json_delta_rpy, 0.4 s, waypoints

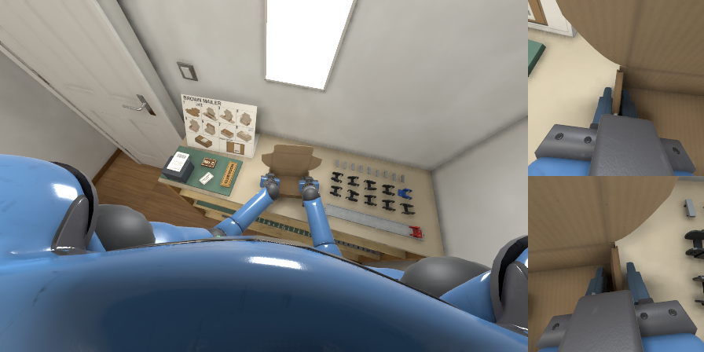R 541 -159 882, 71 -5 -70, 7 -99 14, 35. L 530 50 878, 69 12 -72, 4 -99 -12, 17. Base. Head 9 63. Camera 85 13 1753, 45 7 -89, 15 -99 0

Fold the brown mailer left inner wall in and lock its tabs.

{"right": {"position": {"x": -2.6, "y": -3.0, "z": -15.0}, "rotation": {"roll": -0.3, "pitch": -0.8, "yaw": -1.0}, "grip": 0.42}, "left": {"position": {"x": -2.9, "y": -0.5, "z": -22.6}, "rotation": {"roll": 3.0, "pitch": -2.3, "yaw": 0.8}, "grip": 0.34}, "base": {"forward": -0.4, "left": 0.0, "turn_left": -0.1}, "head": {"pan": 0.2, "tilt": -0.4}}
